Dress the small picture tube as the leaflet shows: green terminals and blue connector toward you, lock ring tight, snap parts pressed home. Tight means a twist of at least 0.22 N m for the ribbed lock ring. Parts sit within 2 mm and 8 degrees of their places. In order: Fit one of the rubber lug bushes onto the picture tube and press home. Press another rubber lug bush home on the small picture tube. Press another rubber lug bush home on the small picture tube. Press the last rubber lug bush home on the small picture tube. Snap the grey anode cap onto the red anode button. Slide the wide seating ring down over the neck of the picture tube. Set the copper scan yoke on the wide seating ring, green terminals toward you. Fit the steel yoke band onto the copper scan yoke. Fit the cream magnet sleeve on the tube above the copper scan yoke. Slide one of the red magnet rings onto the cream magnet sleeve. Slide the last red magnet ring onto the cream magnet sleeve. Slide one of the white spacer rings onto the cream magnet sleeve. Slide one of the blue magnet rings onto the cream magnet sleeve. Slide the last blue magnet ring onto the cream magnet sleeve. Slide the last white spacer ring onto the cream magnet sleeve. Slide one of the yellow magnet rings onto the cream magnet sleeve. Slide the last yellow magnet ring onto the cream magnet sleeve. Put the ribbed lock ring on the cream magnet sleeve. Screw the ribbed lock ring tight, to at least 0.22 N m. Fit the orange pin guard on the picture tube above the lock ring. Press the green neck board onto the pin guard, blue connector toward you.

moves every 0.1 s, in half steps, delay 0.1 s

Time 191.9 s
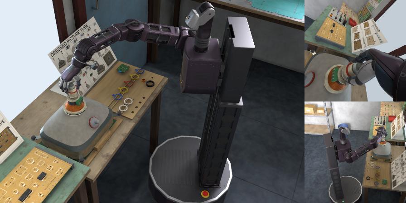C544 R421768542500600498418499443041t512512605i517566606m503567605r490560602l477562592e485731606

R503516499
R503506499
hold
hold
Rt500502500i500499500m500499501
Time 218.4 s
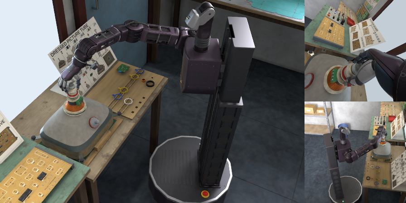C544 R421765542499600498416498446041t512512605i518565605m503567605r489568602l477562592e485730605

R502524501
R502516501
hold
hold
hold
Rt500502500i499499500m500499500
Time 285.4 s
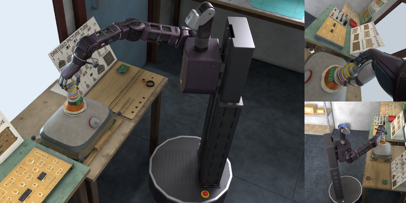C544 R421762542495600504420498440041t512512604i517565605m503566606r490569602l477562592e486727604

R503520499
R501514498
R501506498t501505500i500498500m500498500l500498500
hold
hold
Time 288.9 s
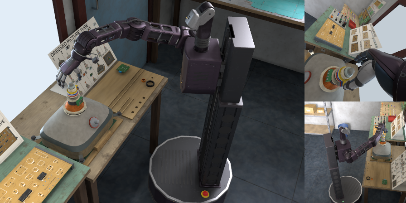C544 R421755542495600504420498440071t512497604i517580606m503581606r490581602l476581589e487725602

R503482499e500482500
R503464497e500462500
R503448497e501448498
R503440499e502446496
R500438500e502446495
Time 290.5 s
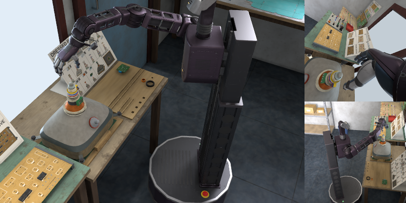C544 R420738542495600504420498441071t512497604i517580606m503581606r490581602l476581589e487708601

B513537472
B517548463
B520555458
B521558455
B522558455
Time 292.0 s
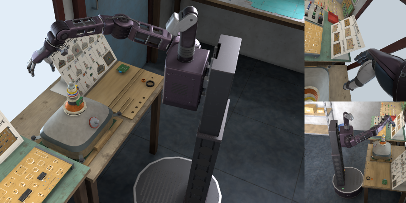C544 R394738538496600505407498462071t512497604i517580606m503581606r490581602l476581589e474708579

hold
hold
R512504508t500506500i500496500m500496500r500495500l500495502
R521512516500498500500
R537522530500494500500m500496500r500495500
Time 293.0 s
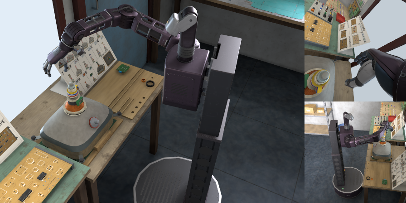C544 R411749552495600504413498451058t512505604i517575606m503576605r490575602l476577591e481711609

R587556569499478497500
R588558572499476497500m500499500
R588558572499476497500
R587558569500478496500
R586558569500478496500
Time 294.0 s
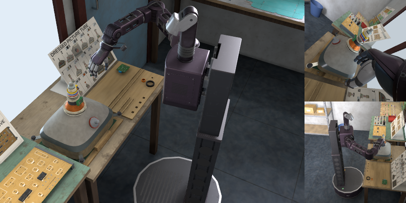C544 R452777586496600501437498423058t512505604i517575606m503575605r490575602l476577591e518728646

R586560569500478496500
R585560570502478496500
R583560570501478498500
R584560568501478498500
R584562568501476498500
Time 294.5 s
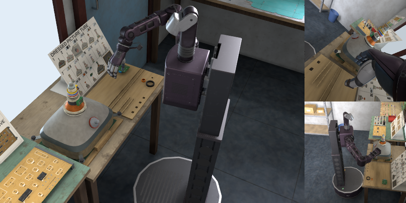C544 R472791603497600501452499413058t512505604i517575606m503575605r490575602l476577591e541735651

R582562567501476498500
R581564569501478498500
R580564566501478498500
R580566566501478498500
R578568565501478498500
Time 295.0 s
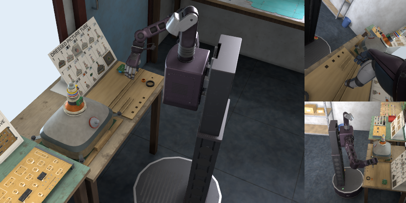C544 R490805618498600500467499406058t512505604i517575606m503575605r490575602l476577591e554736651

R576570565501478498500
R572572560501478498500
R561570551501480498500
R548564539501484498500
R533554525503488499500
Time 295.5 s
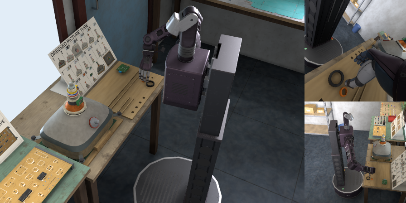C544 R507822632499600499483499401058t512505604i517575606m503575605r490575602l476577591e560738650

R518542514
R507524505
hold
R501500498
hold
hold
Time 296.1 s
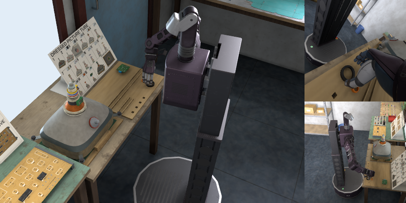C544 R510829635499600500487500401058t512505604i517575606m503575605r490575602l476577591e558740651

hold
hold
R497498497
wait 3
R498516499
R498530499499498497500e471512502
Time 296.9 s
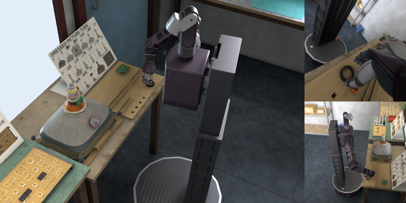C544 R510829635499600500487500401058t512505604i517575606m503575605r490575602l476577591e558740651

R498534499
R498526499
R501518498
R501512498
hold
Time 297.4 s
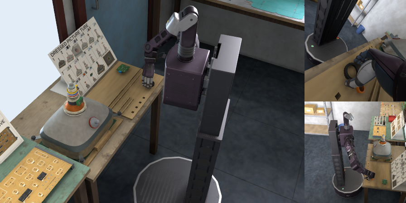C544 R510836635501600500488500401058t512505604i517575606m503575605r490575602l476577591e553743651

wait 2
Rt500505500i500496500m500495500r500495500l501492501
hold
Rt500505500r500495500l500493501
Rt500505500i500496500m500495500r500495500l500495500
Rt500505500i500496500m500495500r500495500l500495500
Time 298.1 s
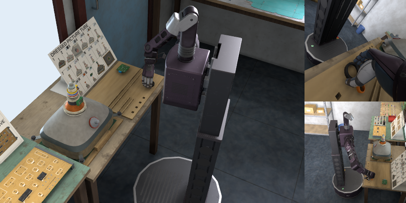C544 R510836635500600500488500401050t512508604i517572606m503570605r490570602l477569592e552743651

Ri500496500r500495500
Rt500499500i500496500m500501500r500495500l500495500
Rt500499500i500496500m500501500r500495500l500495500
Ri500496500r500495500l500495500
Ri500495500r500495500l500495500
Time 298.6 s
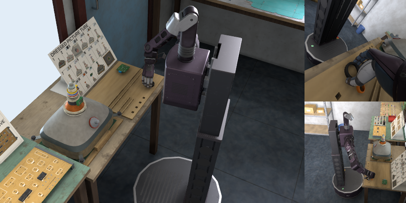C544 R510836635500600500488500401047t512509604i517569606m503569605r490562602l477561592e552743651

Rr500495500l500495500
Ri500495500r500495500l500495500
Ri500495500r500495500l500495500
Ri500495500r499500500l500495500
Ri500494500r500501500l500495500
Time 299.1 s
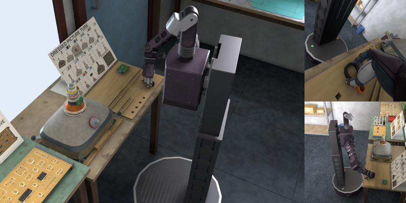C544 R510836635501600499488500401047t513508604i517566606m503569605r490557602l477554592e552743651

Rt500503500i500498499r500505500l500504500
Rt500508500i500496499m500498500l500512500
Rt501513499i500494499m500497500
Ri500493499
Rt501512499i500491499m500497500r500498499l500501500
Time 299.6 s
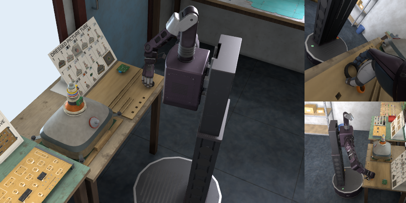C544 R510836635501600500488500401045t512509605i517566605m503568605r489561602l477561592e552743651

Ri500490499
Rl500498500
hold
hold
R501496498
R501492498
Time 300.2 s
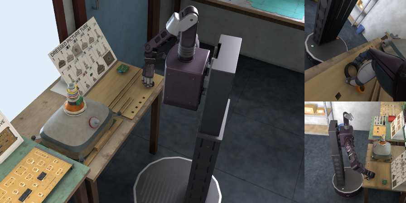C544 R510836635500600500488500401043t513510604i518565606m503567605r489559601l477561592e552743651

R499484497
R499476497
R494462493
R487450485500502500500
R474436471
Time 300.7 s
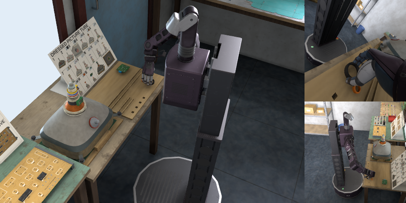C544 R509830634500600500488500401043t513510604i518565606m503567605r489559601l477561592e555741651

R460428458500504500500
R447422446
R441418436500504500500
R435418430500504500500
R432420426498504499500
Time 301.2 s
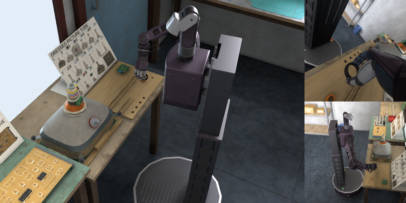C544 R498813623500600500485500401043t513510604i518565606m503567605r489559601l477561592e557737651

R432424426498504499500
R428424424498504499500
R428426424500504500500e429484501
R428428424500504500500
R428430424500504500500
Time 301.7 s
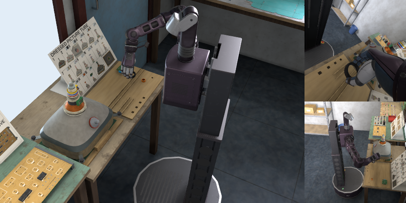C544 R482795606501600500482500402043t513510604i518565606m503567605r489559601l477561592e544736652

R429430423497504501500
R427432422499504502500
R427432422499504502500
R427432422500504500500
R427434422500506500500e409462459
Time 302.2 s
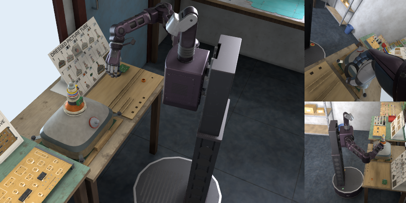C544 R463776586501600500478500402043t513510604i518565606m503567605r489559601l477561592e519729646

R427436422
R426436419499504502500
R426438419499504502500t502512499m500497499
R425438418499504502500
R425440418499504502500e427462428
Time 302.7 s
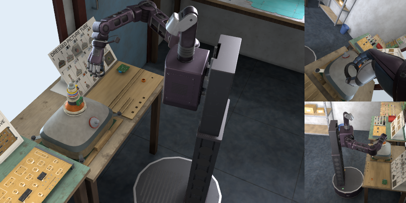C544 R447763569501600500475500403043t513510605i518565606m503566605r489559601l477561592e502722636

R425442417500504500500e427462417
R425446417500506500500e435466414
R425452417e437476406
R432466426499504502500e449484414
R441480436
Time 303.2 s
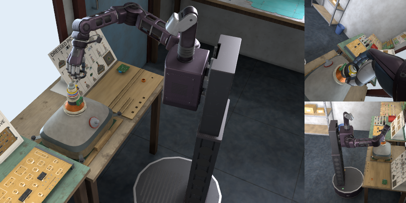C544 R427750548502600499472500404043t513510605i518565606m503566605r489559601l477561592e482714612

R459500455
R475516472501502503500
R490516487
R498508495
hold
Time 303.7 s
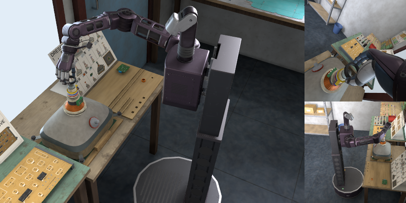C544 R421751542501600500470500404043t513510605i518565606m503566605r489559601l477561592e478715604

hold
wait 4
Rt500512499m501498500
R503500497
hold
hold
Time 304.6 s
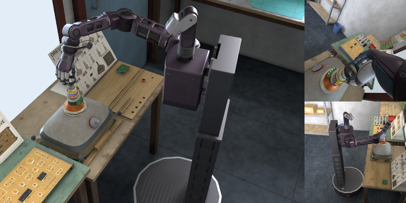C544 R421751542501600500470500404043t513510605i518565606m504566605r489559601l477561592e478715604

R503498499
R503506499
R503520499
R503532499
R503536499
R503534497
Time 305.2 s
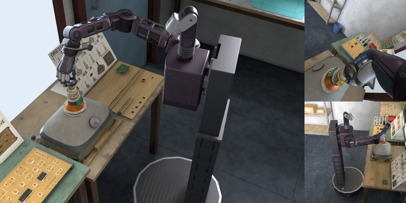C544 R421755542501600500470500404043t513510605i518565606m504567605r489559601l477561592e477717605

R502528496
R502522496
R501518498
R503514499
R503512499
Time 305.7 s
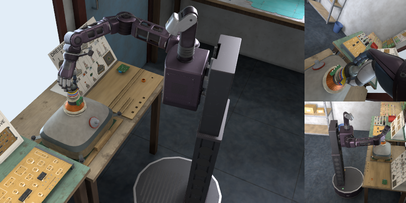C544 R421762542501600500470500404043t513510605i518565606m504567605r489559601l477561592e477721606

R503508497
hold
hold
R501504498500516500500t503512499e506486507
R501504498500530500500
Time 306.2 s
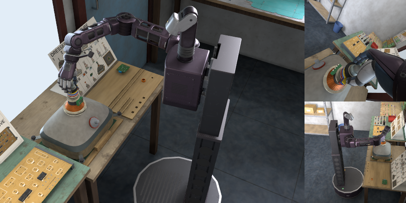C544 R421763542501600499470500405043t512510605i518565606m504567605r489559601l477561592e477721606

R501502498500542500500
R501502498500542500500
R501502498500544500500
R501502498500542500500
R501502498500542500500e510454493
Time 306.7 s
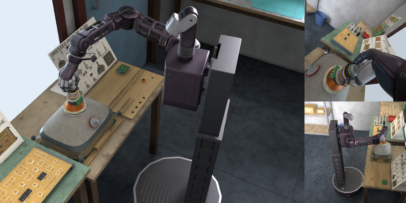C544 R421763542500600499438499421043t513510605i518565606m504567605r489559601l477561592e480713608

R501502498500544500500
R501502498500544500500
R501502498500540500500
R501502498500528500500
hold
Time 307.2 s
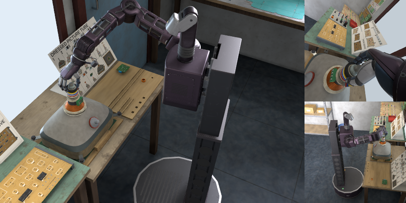C544 R421763542500600499418499443043t513510605i518565606m504567605r489559601l477561592e482704606

hold
hold
Rt502509499i499493499m499498499
Rt501503500i500498500m500499500
Rt500499500i500501500m500501500r500501500l500501500
Rt500497500i500503500m501503500r500504500l500504500
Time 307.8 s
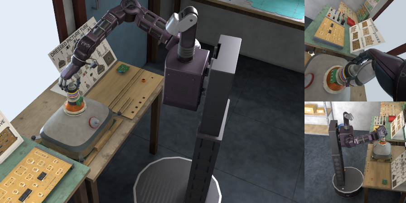C544 R420763542500600499416499446044t513510605i518566606m504567605r489559601l477561592e482703605

Rt500495500i500505500m500505500r500506500l500506500
Rt500486499i500516499m500514500r500517501l499520497
Rt500489500i500514500m499512500r500517501l500517497
Rt500493500i500509500r500515500
hold
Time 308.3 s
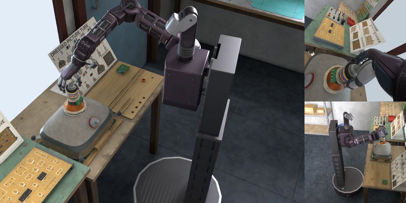C544 R420763542500600499416499446068t513499604i518579606m504579605r489574603l476578590e482703605

hold
hold
hold
R490496489
R478494480503500499500
R480496467503498499500
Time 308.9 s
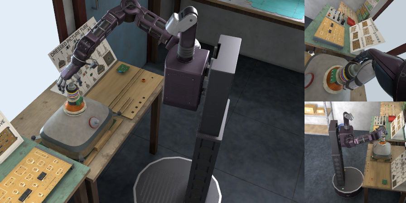C544 R419763541500600499416499446071t513497605i518581606m504581605r489581602l476581589e481704603

R487498459502496501500e487500466
R493498457499494502500t500504500
R488498458499494502500t501508501
R479500464500494500500t499510502
R469500475500494500500t496509501
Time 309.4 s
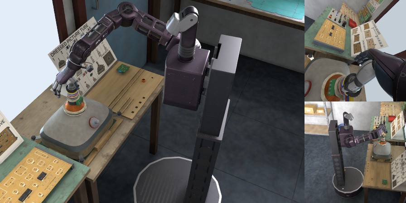C544 R417762533500600500418500443076t516493603i518581606m504581605r489581602l476581589e478705597

R465500489500494500500t494508501
R464500502501494503500t493507501
R469500517501494503500t491505500
R473502527499494502500t490502500
R484502537500492500500t491498499
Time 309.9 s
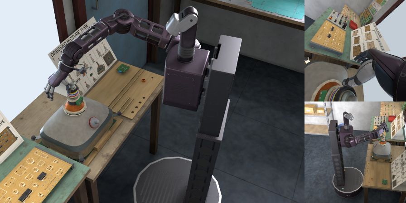C544 R410762530500600500420500440064t517504605i518581606m504581605r489581602l476581589e475710592

R496502540t493495499
R512500536500494500500t496492499
R526498529500494500500t498489499
R536498518500494500500t502488499e514486532
R539498506500494500500t505487499e515482526
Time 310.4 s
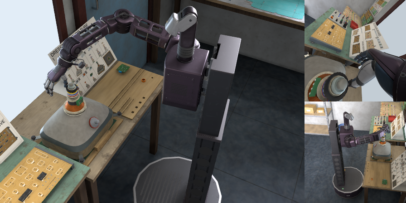C544 R409763539500600500423500436063t505506605i518581606m504581605r489581602l476581589e476712598

R541498492500494500500t509489499
R539498482500494500500t512493500
R530500472500494500500t513498501
R520500465500494500500t512502501
R510500458t510505502
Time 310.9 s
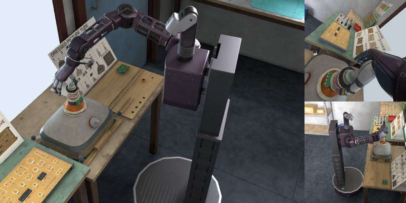C544 R417763538500600500427500432079t509489602i518581606m504581605r489581602l476581589e479709602

R501500459500496500500t506508502
R488500462500494500500t502509502
R480500471500494500500t499509501
R471500483500494500500t496507501
R468500494500494500500t495505500
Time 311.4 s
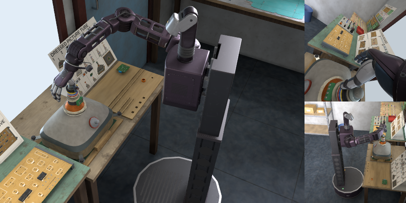C544 R416763530500600500430500428072t520496604i518581606m504581605r489581602l476581589e476711596

R468500508500494500500t493503500
R471500520499494502500t491501500
R479502532499494502500t489498500
R492502538500494500500t490495499
R506502540500494500500t492491499e509500530
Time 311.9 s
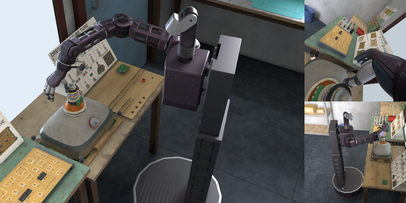C544 R409763531500600500434500425062t516507605i518581606m504581605r489581602l476581589e474716593

R520500535500494500500t495487498
R533498525502494501500t500486498
R540500513502494501500t504486498
R542498499500494500500t508489499
R541498487500494500500t510493500
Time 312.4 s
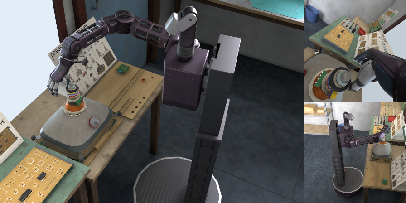C544 R412763539500600500437500422071t502498603i518581606m504581605r489581602l476581589e476715601

R535498476500494500500t512498501
R527498468500494500500t512502502
R517498462t510505502
R507500459500494500500t506508502
R496500461500494500500t502509502
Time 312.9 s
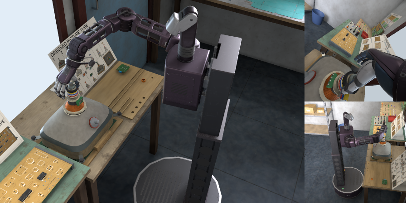C544 R419763534500600500441500419080t516488603i518581606m504581605r489581602l476581589e477714602

R484502467500494500500t499509502
R473500477500494500500t496508502
R468500488500494500500t495507501
R466500502500494500500t492504500
R469500515500494500500t490502500
